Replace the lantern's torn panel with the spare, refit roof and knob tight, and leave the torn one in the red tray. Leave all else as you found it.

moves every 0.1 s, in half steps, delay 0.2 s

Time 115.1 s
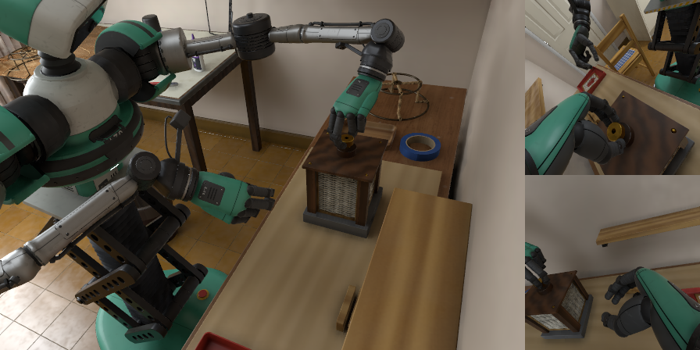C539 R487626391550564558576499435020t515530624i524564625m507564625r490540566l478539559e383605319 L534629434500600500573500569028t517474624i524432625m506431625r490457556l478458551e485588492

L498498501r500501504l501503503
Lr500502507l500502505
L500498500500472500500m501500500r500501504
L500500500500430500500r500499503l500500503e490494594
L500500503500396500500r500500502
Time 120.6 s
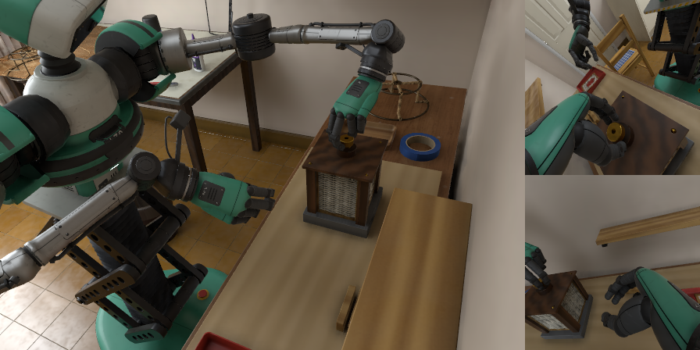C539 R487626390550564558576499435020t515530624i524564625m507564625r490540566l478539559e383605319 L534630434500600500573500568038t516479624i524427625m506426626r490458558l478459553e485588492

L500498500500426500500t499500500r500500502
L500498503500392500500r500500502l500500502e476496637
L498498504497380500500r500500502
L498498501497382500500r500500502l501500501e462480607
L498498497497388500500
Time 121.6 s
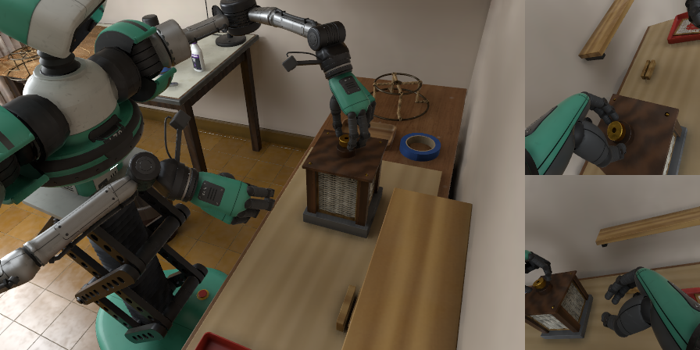C539 R487626390550564558576499435020t515530624i524564625m507564625r490540566l478539559e383604319 L534630434500600501447499585040t515481624i524426625m506425625r490460565l479461559e476582525

L500498497499390498500e516466449
L502498499500384500500
L502498499500380500500e525468406
L502498499500380500500t500499500i500501500
L500498500501380502500t500495500i500505500m500505500e519482385
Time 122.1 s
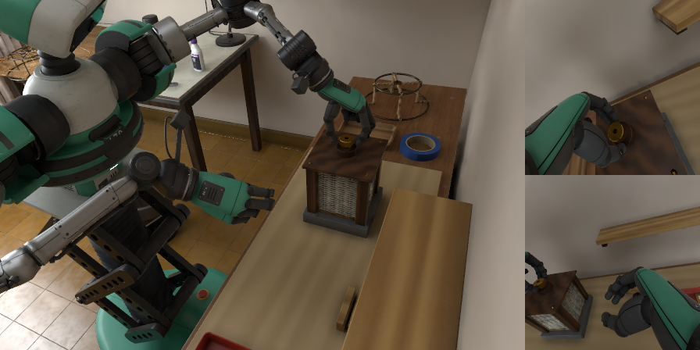C539 R487626391550564558576499435020t515530624i524564625m507564625r490540566l478539559e383605320 L534630434499600499400500510040t515481624i524426625m506425625r490460566l479461559e478575517

L499498498501380502500
L499500498502378503500t500499500i500505500m500505500e507502380
L497502500502380503500t500501500i500504500m500505500e495496381
L497500500501408502500t501496499i500501500m500501500e491494408
L499498498500452500500t501488498i499504499m500503499r500500498l500500498
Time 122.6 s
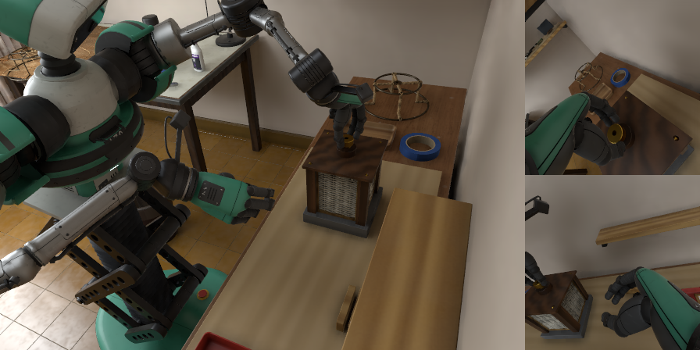C539 R487626390550564558576499435020t515530624i524564625m507564625r490540566l478539559e383605319 L535629434500600499441499419032t515478625i524431625m506430625r490460566l479461559e482572490

L497500500501484502500t502481496i499507498m500506498r500500497l500500497
L498498501t502481495i499508498m499508497
L498498501500528500500t502481495i499509498m499510497r500500497l501499497
L500498503502572499500r500500497e498474562
L500498503500608497500t501482495l501499498
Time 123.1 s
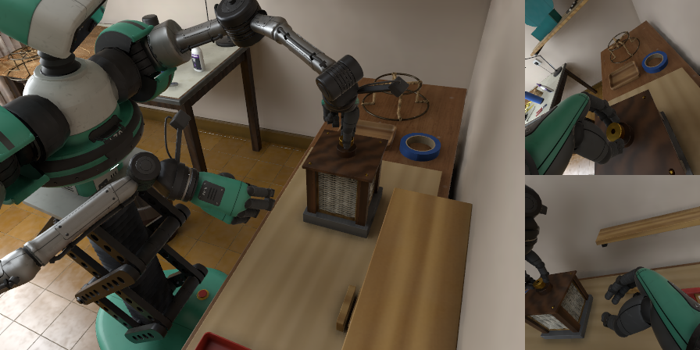C539 R487626390550564558576499435020t515530624i524564625m507564625r490540566l478539559e383605319 L535629433500600500480500402024t515473624i524435625m506432625r490460563l479461557e481572478

L500498503502620499500t500483495i499508498m500508497r500500497l500500498
L500498503500620500500t499486496i499506498m500506498l500500498
L501498504500620500500t499488497i499504498m501504498r500499497l500500498
L501498504499620498500t498490498i499503499m501503499l500499498e478514614
L501498504500622497500t498491498
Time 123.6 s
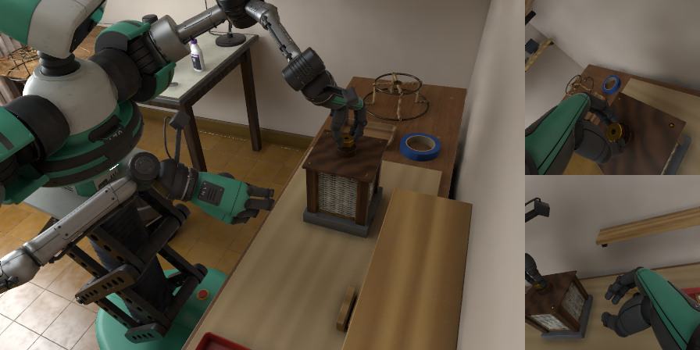C539 R487626390550564558576499435020t515530624i524564625m507564625r490540566l478539559e382605319 L534630433500600500414500449024t516474624i524435625m506434625r491460559l479460553e480568499

L500498503500618497500t498488497i500504499m500504499r499499499
L501500504502612499500i500505499m500505498l500499499
L502500503500606500500t498489497r499498499e488534546
L502500503500602500500t498490498
L502498503497598500500
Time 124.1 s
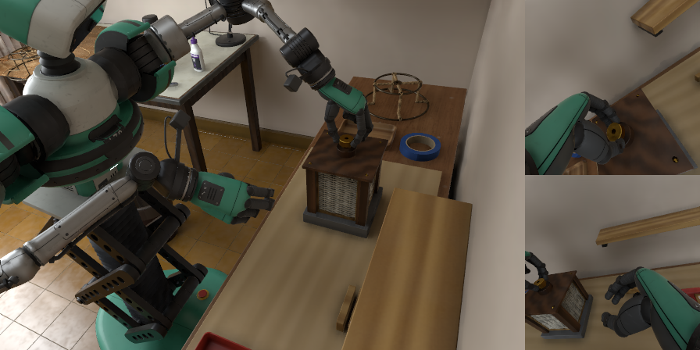C539 R487626390550564558576499435020t515530624i524564625m507564625r490540566l478539559e383604319 L534630433500600501411499546025t516473624i524434625m507432625r490459556l478459551e476574522

L502498503497600500500e514546489
L502500503498602501500t498491498
L502500503500608500500t497493498i499504499m499504499
L501500502500614500500t497494498i499503499
L503500500498620501500t497495499m500503499l500500501
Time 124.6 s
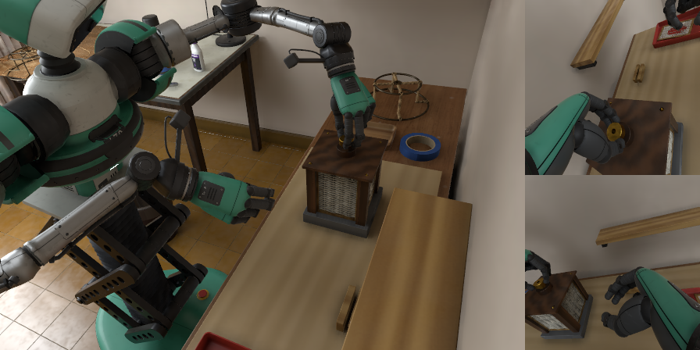C539 R487626390550564558576499435020t515530624i524564625m507564625r490540566l478539559e383604320 L534630434500600501477499597025t516473624i524434625m507432625r490457556l478458551e478583522

L503500500498622501500i499505499m500505498r500500501
L500500500500598503500t499497499i500503499m500503499
L499500498501554502500t501500500i500501500m499500500r500500499l500500499
L500500500501520502500t500501500i500499500m500499500r500500499
Lt500501500i500498500m500498500
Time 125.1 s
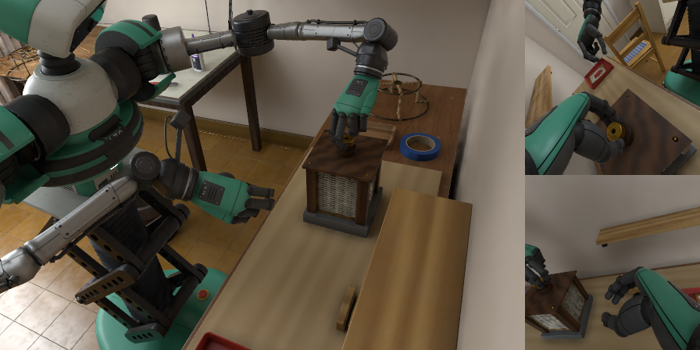C539 R487626390550564558576499435020t515530624i524564625m507564625r490540566l478539559e383604320 L534630434501600500567500574026t515473624i524433625m506432625r490457557l478458552e485588496

Lt499502500i500497500m500497500
Lt500503500i500497500m500497500
Lt499505500i500495500m500496500r500500503l500500502
Li500496500r500501503l501501504
Lr500502507l501502506
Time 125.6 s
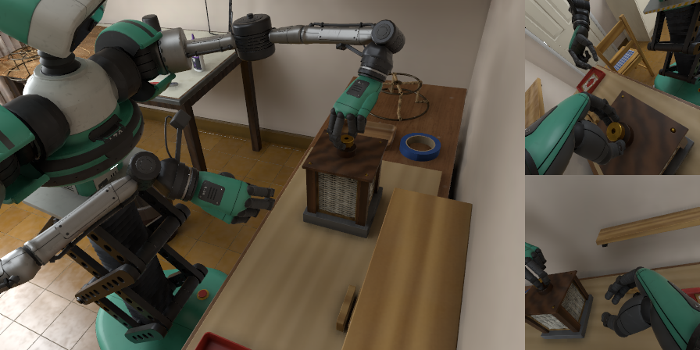C539 R487626391550564558576499435020t515530624i524564625m507564625r490540566l478539559e383604320 L534630434500600500573500568032t516476624i524430625m506428625r490457556l478458550e485588491

Lt500502500r500501504l501501503
L500498500500476500500r500500504l501502504e495494539
L500498500500434500500r500500502
L500498503500398500500r500500502l501501503
R500498503500500500500 L497496502497382500500r500500502l500500502e469490632
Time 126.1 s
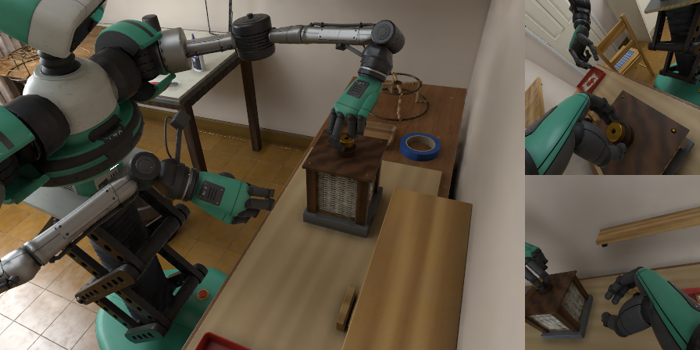C539 R487626390550564558576499435020t515530624i524564625m507564625r490540566l478539559e383605320 L534630433500600500570500572040t515480624i524426625m506426625r490459562l478460556e485587493

L496496501497382500500
L497498500497388500500r500501501
L499500498497392500500r500501501
L500498497496396498500e477472539
L500498497496398498500
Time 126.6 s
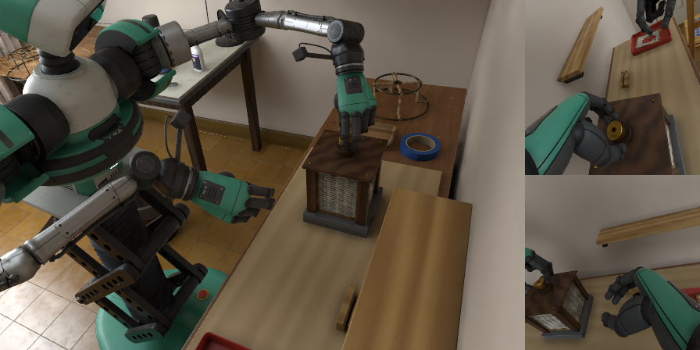C539 R487626391550564558576499435020t515530624i524564625m507564625r490540566l478539559e382604320 L534630434500600502484498599040t515481624i524426625m506426625r490459566l479461560e479585521

L499498498499398498500
L500500500500396500500e506470475
L502498499499392498500
L503498498499386498500e521468433
L500496497500382500500
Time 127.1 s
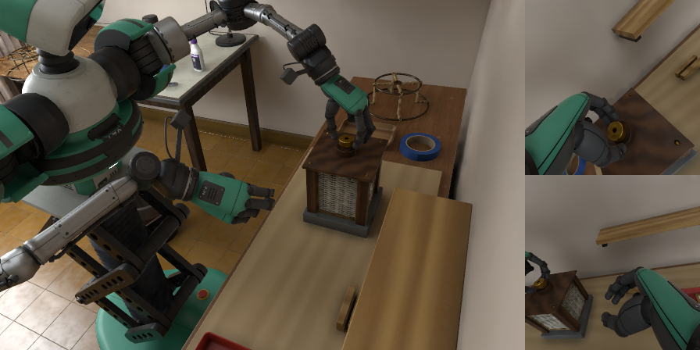C539 R487626391550564558576500435020t515530624i524564625m507564625r490540566l478539559e382604320 L534630434499600500414499550040t515481624i524426625m506426625r490460566l479461560e476578523

L500496500501380502500e524470395
L499498498501380502500t500495500i500505500m500505500
L500498500503378500500
L497502500502378503500t500495500i500505500m500505500e509504383
L497502500502380503500t500499500i500501500m500501500e500500378
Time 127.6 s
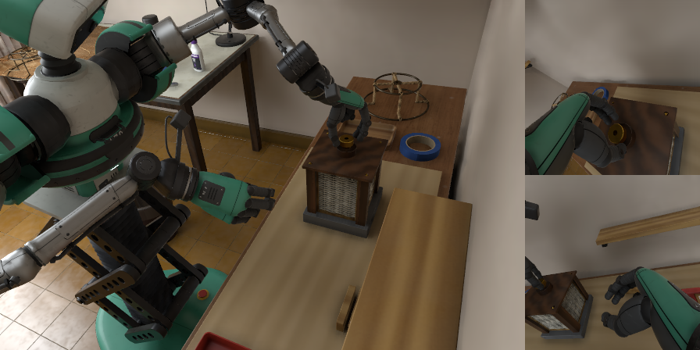C539 R487626390550564558576500435020t515530624i524564625m507564625r490540566l478539559e383605319 L535629434500600499411499454038t515480624i524427625m506427625r490460566l479461560e481571503

L498500497501400502500t501493499i499503499m500502499r500500499l500500499e489492399
L499500498501442502500t501486497i499506499m500505498r500500497l501500497
Lt502479495i499510498m500510497
L500500503501496502500t502482495i499508498m500510497r500500497l501499497
L498498501500520500500t502481495i499508498m500510497r500500497l501500497
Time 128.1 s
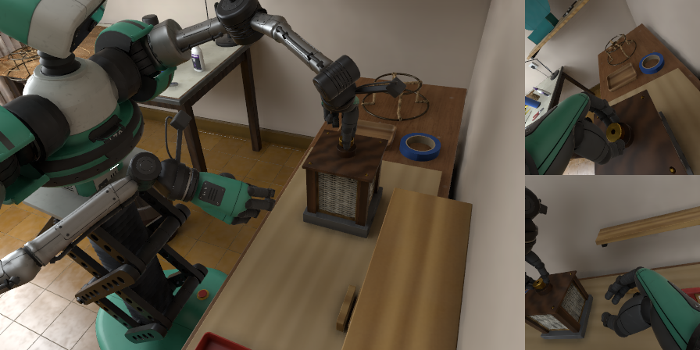C539 R487626390550564558576500435020t515530624i524564625m507564625r490540566l478539559e383604320 L535629433501600500478500402026t515474624i523434625m506431625r490460565l479461559e481571478

L498500501500564500500t502482495r500500497l500500498
L498498501500602500500t501484495i499506498m500508497r500500497l500500498e497468587
L500498503502618499500t500486496m500507498r500499497l500500498
L500500503500620497500t499488497i499505499m500506498l500499498
L500498503499620498500i500504499r500499498l500499498
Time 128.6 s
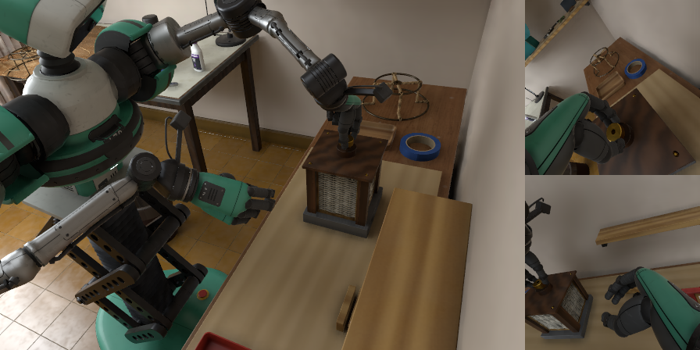C539 R487626390550564558576500435020t515530624i524564625m507564625r490540566l478539559e383604320 L535630433500600500445500416024t516473624i524435625m506433625r490460560l479461554e481568487

L500498503500620500500r500499498
L501500504502620499500l500499499e478526604
L501500504502618499500
L501500504500612500500t498489497i499504499m499505498r499499499l500499499
L501500504500606500500
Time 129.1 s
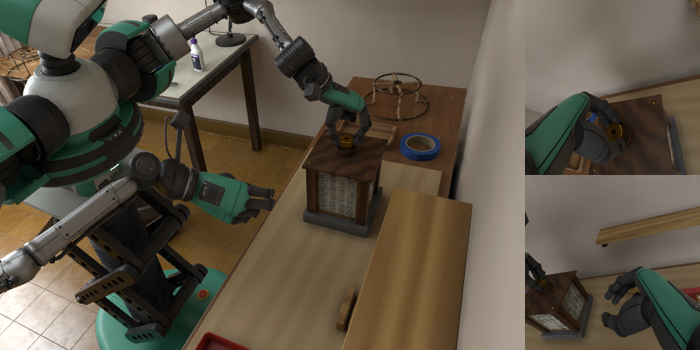C539 R487626390550564558576500435020t515530624i524564625m507564625r490540566l478539559e383605319 L534630433499600501400499505024t517474624i524435625m507433625r490459557l478459552e478570514

L502500503497602500500r500498499e492530532
L502500503497600500500t497489497i499506499m500507498
Re500500500 L502498503500600500500t497487497r500499500e514542492
L502500503500602500500t498486496i499507498m500508497
L502500503498606501500t498488497m500508497
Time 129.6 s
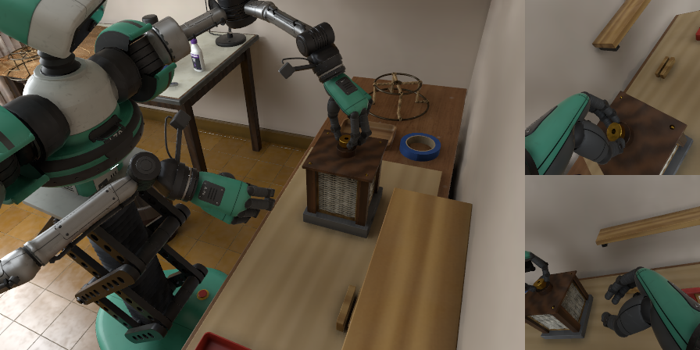C539 R487626390550564558576499435020t515530624i524564625m507564625r490540566l478539559e383604320 L534630433500600501443500582024t517473624i524434625m506433625r490457556l478458551e475578525

L502500503498612501500t498490497i499506498m500507497
L503500500498618501500t497491498m500506498
L503500500501622502500i499506499m500507498
L500500500501606502500t498494499i500504500m500504499
L500500500500564503500t500499500i500501500m500501500
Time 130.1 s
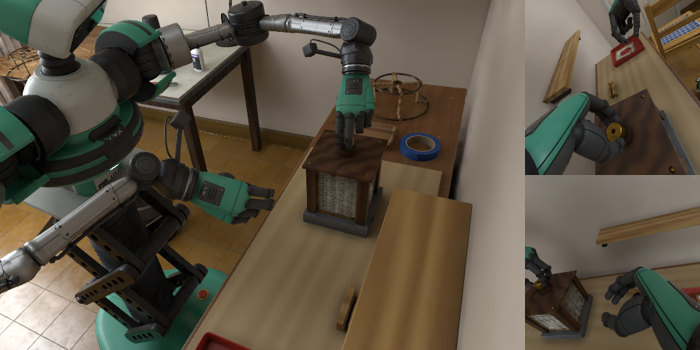C539 R487626390550564558576500435020t515530624i524564625m507564625r490540566l478539559e383605319 L534630434501600500532499595024t516472624i524434625m506432625r490457556l478458551e483587510

Lt500501500i500499500m500499500
L500500500501504502500t500501500i500498500m500498500
Lt499502500i500498500m500498500
Lt500502500i500497500m500498500
Lt499505500i500495500m500496500r500502502l500501502
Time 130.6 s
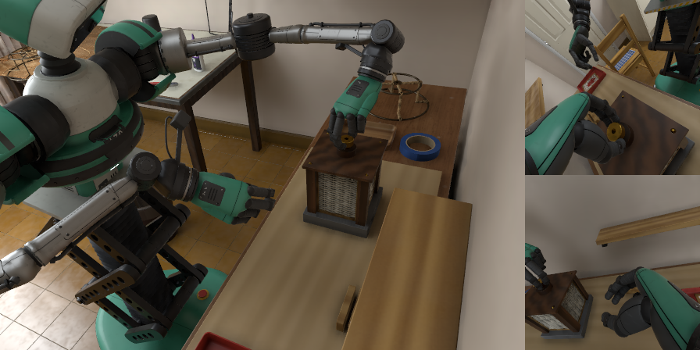C539 R487626391550564558576500435020t515530624i524564625m507564625r490540566l478539559e383605319 L534630434500600500573500569028t517474624i524432626m506431626r490457556l478458551e485588492

Lt499505500i500495500r500503504l500501503
Lr500502507l501502506
Ll500501504
L500500500500476500500r500501503l500500503e497494535
L500498500500432500500r500500502l500500502
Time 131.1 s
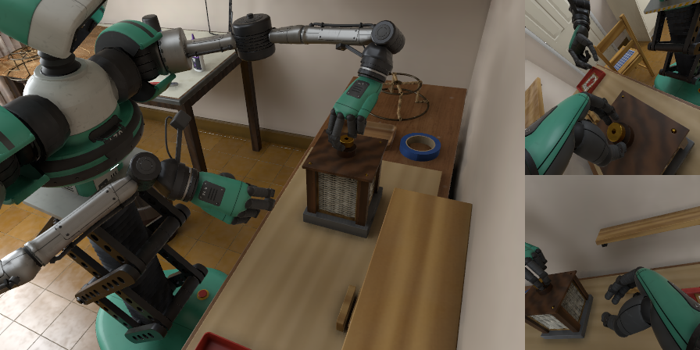C539 R487626390550564558576500435020t515530624i524564625m507564625r490540566l478539559e383605319 L534630434500600500573500568038t516480624i524426626m506426626r490460560l478460554e485588491

L500498503500396500500r500500502
L498498504497382500500r500500502e469492632
L497498502497384500500r500500502l501500501
L497496500497390500500
L498498497497394500500t499496500i500505500m500504500l501501501
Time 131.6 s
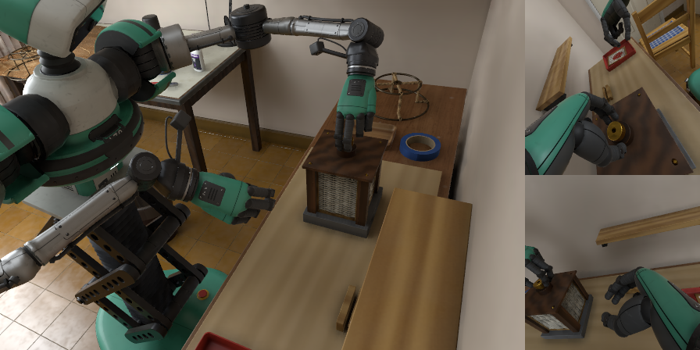C539 R487626391550564558576500435020t515530624i524564625m507564625r490540566l478539559e382604320 L534630434500600502522498598039t516480624i524426626m506426626r490460565l478460558e482587512

L500498497496398498500t499495500i500506500m500506500e479472537
L500498497497400500500t500495500i500506500
L500498500499398498500t500495500i500504500m500504500
L500498500499396498500t501494499i499504499m500503499r500500499e506470475
L502498499499416498500t501486496i498508498m500507497r500500497l500499498
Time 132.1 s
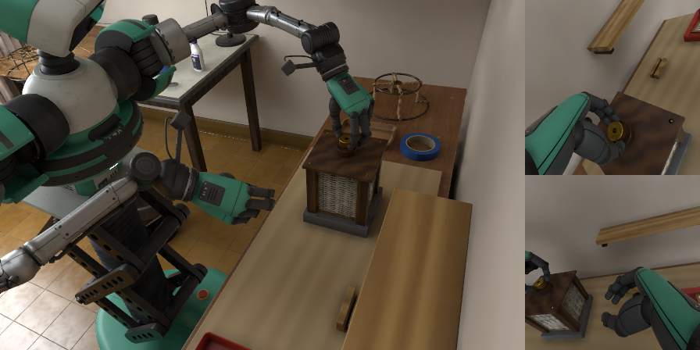C539 R487626390550564558576500435020t515530624i524564625m507564625r490540566l478539559e382604320 L534630434499600500437500578029t515476624i524431626m506431626r490460566l479461559e475581525

L502498499500454500500t502480494i498511497m500509496l500500497
L502498499502484499500t503483495i499509498m500507498r500500497l501500497
L500498500502496499500t504483496r500500497l501500498
L500498500502520499500t504484496i499507498m500505498r500500497l501499498
L500498500503560500500t504487497i499506498m500504498r500500497l500500498
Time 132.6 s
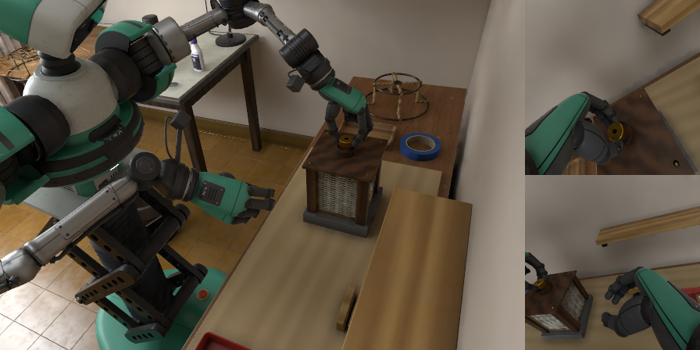C539 R487626390550564558576500435020t515530624i524564625m507564625r490540566l478539559e383605319 L534630434500600499405500532024t513474624i524434625m506435624r490460563l479461557e477577521

L500500500501590502500t503494499i499503499m500501500r500500497l500500498e490520529
L497500500500600500500t502495499r500499498l500499498
L497498500500602500500t500495499
L497498500502604499500t500494499i500506499r499498499l500499499e518542481
L497498500500608500500t500492498m500503499e526550462
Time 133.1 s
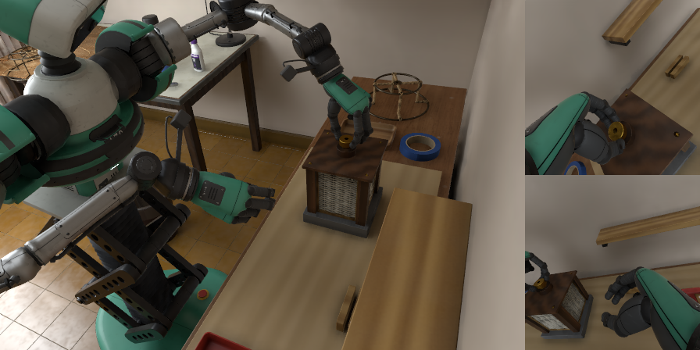C539 R487626391550564558576500435020t515530624i524564625m507564625r490540566l478539559e383604320 L534630434500600500433500574025t516474624i524432625m506434625r490460559l479460553e475580525

L498500501500612500500t498491498r500499499l500499499
L498500501500618500500t497495499i499504499m500502499r500499499
L497500500500620500500t496496499i499504499r500499500l500500501
L496502501500622500500r500500501e528496361
L496500501500592500500t498495499i500505499
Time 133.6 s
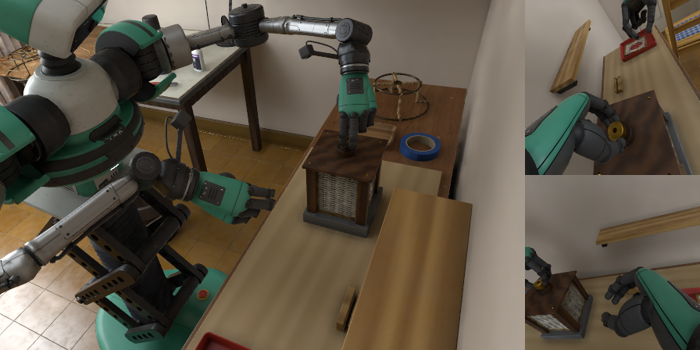C539 R487626390550564558576500435020t515530624i524564625m507564625r490540566l478539559e383605319 L535630434500600501519499598025t518473624i524432626m506434625r490458558l478458552e482589513

L498498501502548499500t498493498i500505499m500504499
Lt497489498m500504499r500499498l500500499
Lt496489497
Lt496491497l500499498
Lt495493498i499502500
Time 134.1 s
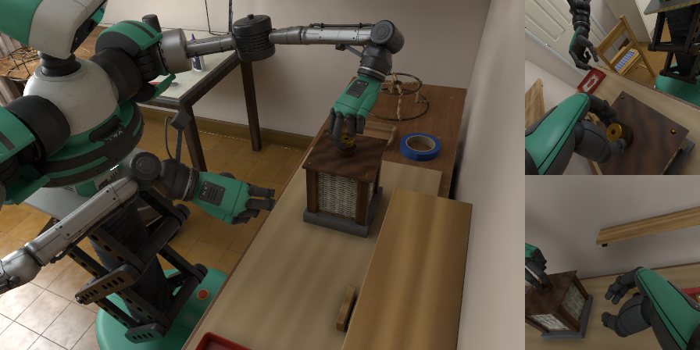C539 R487626391550564558576500435020t515530624i524564625m507564625r490540566l478539559e383605319 L534630434500600499573501568025t517474624i524435625m506433625r490458558l478459553e486589492

Lt495495499m501503499
Lt498497500i500501500m500501500
Lt500499500i501500500m499500500l500501501
Lt501500500i500499500m500499500
Lt500501500i500498500m500498500
Lt500502500i500498500m500497500
L500498500t500503500i500497500m500496500
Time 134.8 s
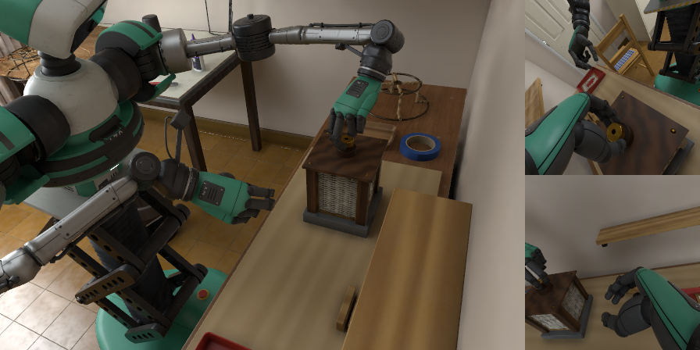C539 R487626390550564558576500435020t515530624i524564625m507564625r490540566l478539559e383605319 L534630434500600500573500568027t518475625i524433626m506432626r490457557l478459552e486588492

L500488500500498500500t499509500i500490500m500492500r500500503l500500502
L498474501t498513500i500486500m501487500r500500504l501503503
L495460507499498498500t498517500i500483500m501484500r500500504l501502505
L490454516496494495500i499488500r500502505l501500503
L478458530491488489500l501500503e490486590
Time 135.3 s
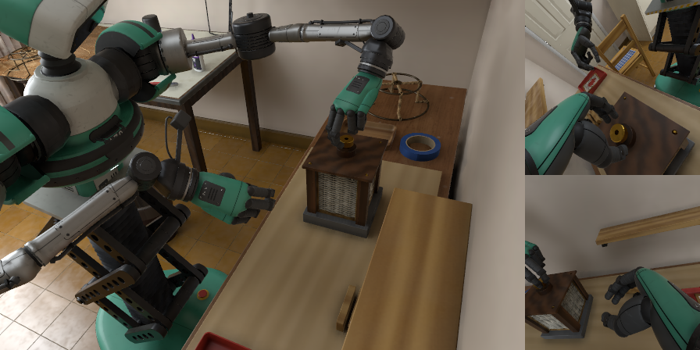C539 R487626390550564558576500435020t515530624i524564625m507564625r490540566l478539559e383605319 L534627434500600500572500569051t516486625i524420626m506420626r490457560l478461554e485587492

L466468547485480484500r500502503e474494635
L456476558479474481500r500500502l500500502
L453480563478470479500r500500502
L452482561478470479500l500500501
L450484560478472479500
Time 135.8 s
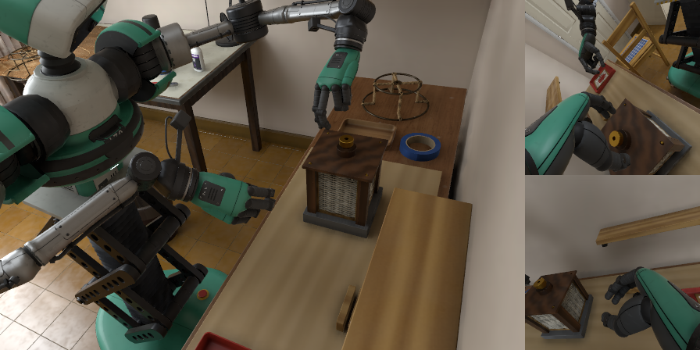C539 R487626391550564558576500435020t515530624i524564625m507564625r490540566l478539559e383604319 L527618443514599490561499579070t515496625i523411626m506411626r490459565l479461559e481585516

L450484560478472479500
L452484561478472479500
L452484561478472479500
L453484560480472478500
L457486552482474481500
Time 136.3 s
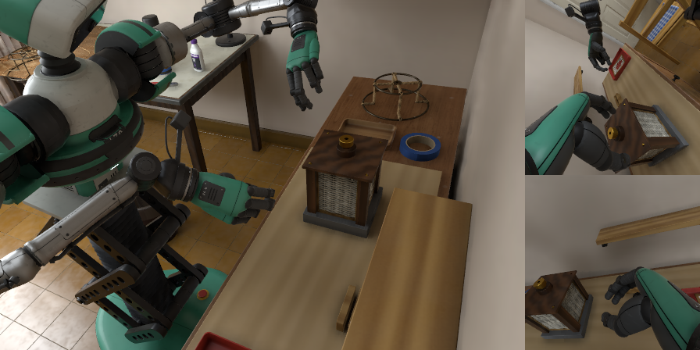C539 R487626390550564558576500435020t515530624i524564625m507564625r490540566l478539559e383605319 L516613458536591479540505592070t515496625i523411626m506411626r490459566l479461559e460590546

L465490540486480486500
L477492526491488492500
L490496513495494497500
hold
hold
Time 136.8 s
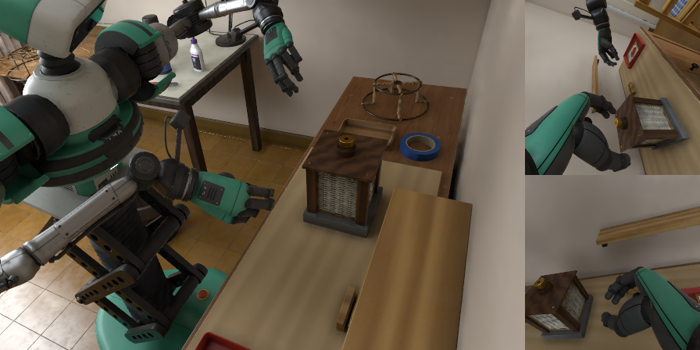C539 R487626391550564558576500435020t515530624i524564625m507564625r490540566l478539559e383604319 L508610468552582476524513596070t515496625i523411626m506411626r490459566l479461559e436593560

hold
hold
hold
hold
hold
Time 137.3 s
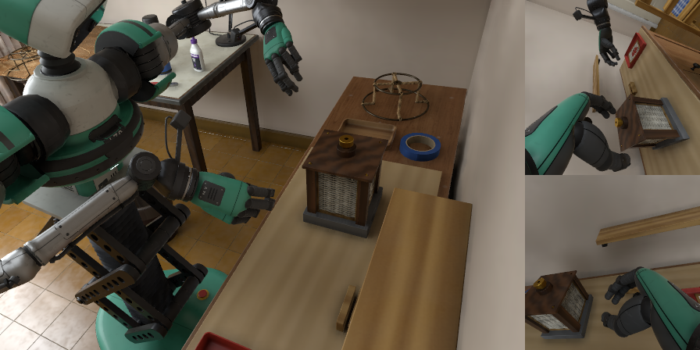C539 R487626390550564558576500435020t515530624i524564625m507564625r490540566l478539559e383604319 L508610468552582476524513596070t515496625i523411626m506411626r490459566l479461559e435594560

hold
hold
hold
hold
hold
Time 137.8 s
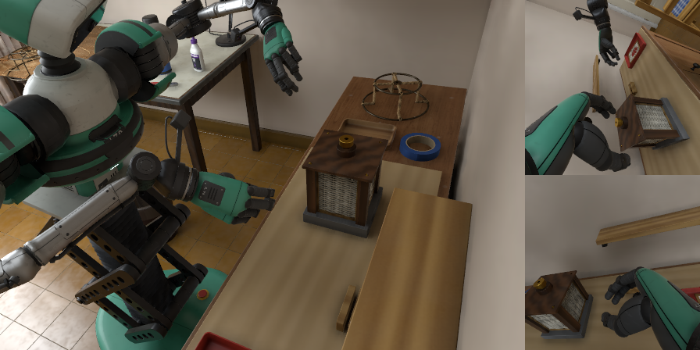C539 R487626391550564558576500435020t515530624i524564625m507564625r490540566l478539559e383604320 L508610468552582476524513596070t515496625i523411626m506411626r490459566l479461559e435594560

done
